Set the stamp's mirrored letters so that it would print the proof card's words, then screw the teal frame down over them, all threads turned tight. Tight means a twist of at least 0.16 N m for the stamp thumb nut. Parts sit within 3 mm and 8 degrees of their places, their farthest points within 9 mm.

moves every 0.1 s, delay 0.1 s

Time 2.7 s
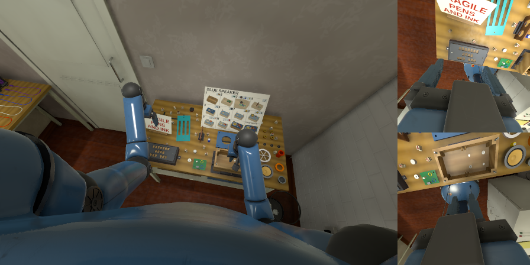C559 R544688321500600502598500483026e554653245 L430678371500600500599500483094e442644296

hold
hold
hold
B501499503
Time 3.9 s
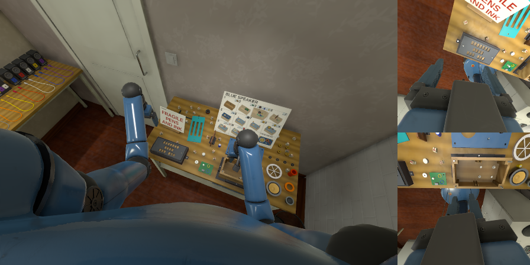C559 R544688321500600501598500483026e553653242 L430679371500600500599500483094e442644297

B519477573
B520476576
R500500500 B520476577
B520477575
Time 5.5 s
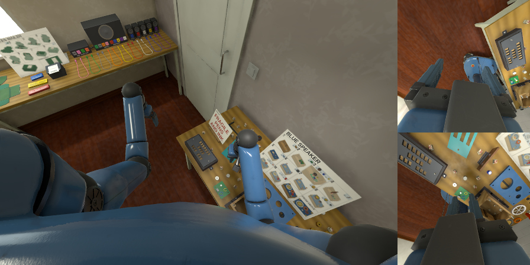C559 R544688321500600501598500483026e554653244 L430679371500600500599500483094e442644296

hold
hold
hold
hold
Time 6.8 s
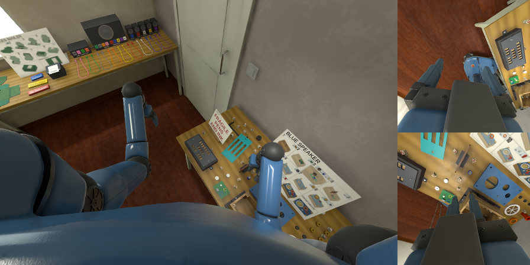C559 R574696309500600503596501472026e552653231 L430679371500600500599500483094e442644296

R555513470500509498500
R555513469500509498500
R554513468501510498500
R554513466501510498500
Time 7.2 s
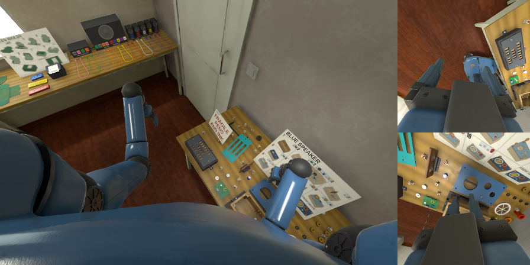C559 R598702295501600504591501459026e549653230 L430679371500600500599500483094e442644296

R553513464500510499500
R552513463500511499500
R550513462500511498500
R549514461500510498500
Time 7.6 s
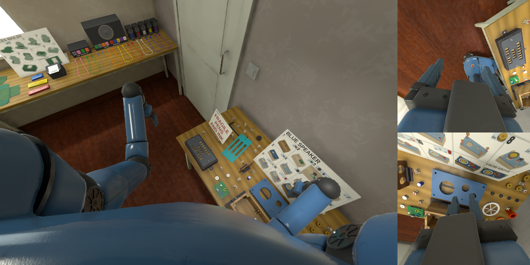C559 R618707281502600505585501447026e551653235 L430679371500600500599500483094e442644296

R548515460501510498500
R547516458500509498500
R546518457500508499500
R544520457500508499500
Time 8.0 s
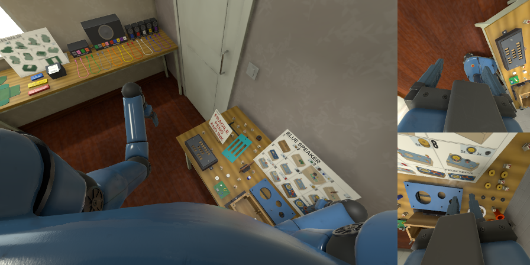C559 R639714263504600506576501435026e560653239 L430679371500600500599500483094e442644296

R542524458500507499500
R538528460500506499500
R529530468499505499500
R520530478499504499500
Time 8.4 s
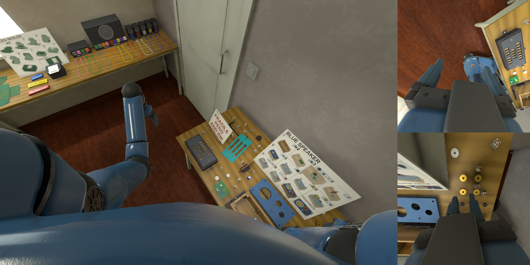C559 R657725245505600507568501427026e576651238 L430679371500600500599500483094e442644296

R511525489
R504518496500501499500
R500509499
R500503500
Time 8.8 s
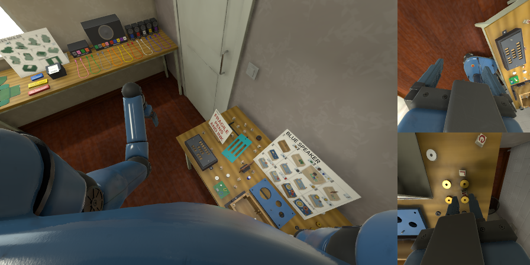C559 R663737239506600506565501424026e585648237 L430679371500600500599500483094e442644296

hold
hold
hold
R501509500
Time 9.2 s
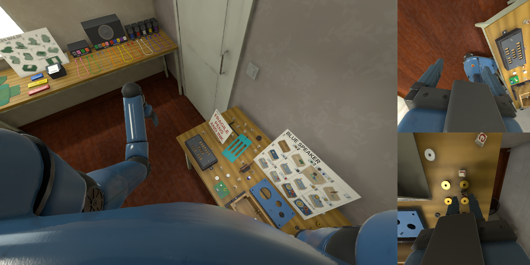C559 R663738239507600506565500424026e585648237 L430679371500600500599500483094e442644296

R502517501499500500500
R501517501
R501514500500500499497
R500509499
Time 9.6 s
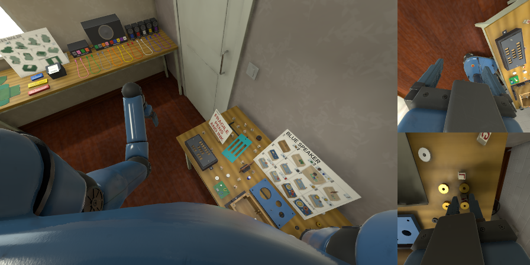C559 R663744239507600505565500424026e589646237 L430679371500600500599500483094e442644296

hold
R500500500
hold
R500500500500500500497
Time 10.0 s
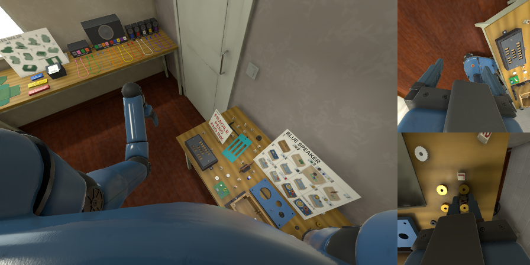C559 R663746239507600505565499424023e591646237 L430679371500600500599500483094e442644296

hold
R500500500500500500497
hold
R499499500500500500497
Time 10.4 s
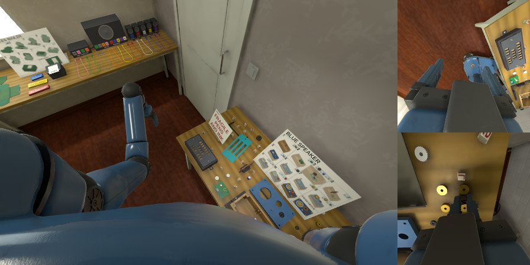C559 R663746239507600505565499424017e591646237 L430679371500600500599500483094e442644296

hold
R500500500500500500497
hold
hold
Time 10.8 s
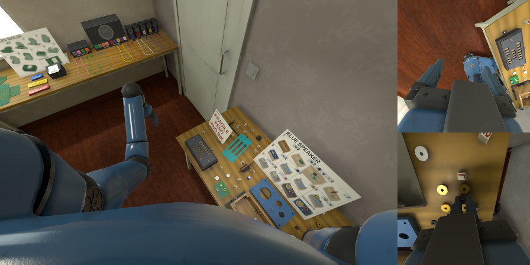C559 R663746239507600505565499424013e591646237 L430679371500600500599500483094e442644296

R500493500
R499485500
R497478503500499500500
R492474508500497500500
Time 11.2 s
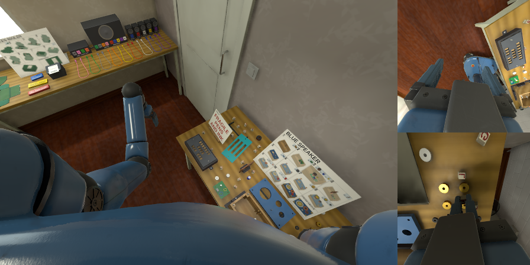C559 R663741239507600505565499424013e588647237 L430679371500600500599500483094e442644296

R481472520500495500500
R469473531500494499500
R461477538500492499500
R457481542501491500500
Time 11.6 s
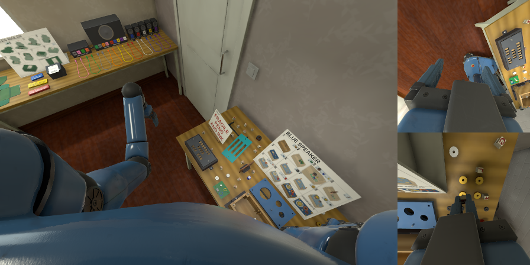C559 R653729250508600506571498430013e573651239 L430679371500600500599500483094e442644296

R455484543501491500500
R453486543501490499500
R452488543501489499500
R452489543501488499500
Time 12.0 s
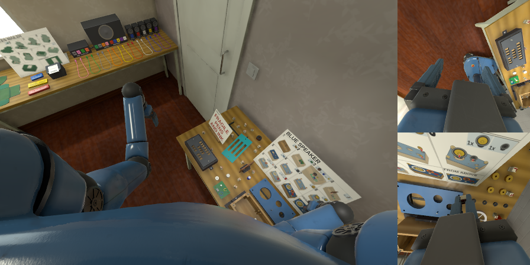C559 R630721271509599508582497443013e552653236 L430679371500600500599500483094e442644296

R452490542501487499500
R451491542501486499500
R450491541502485500500
R450491540502485500500
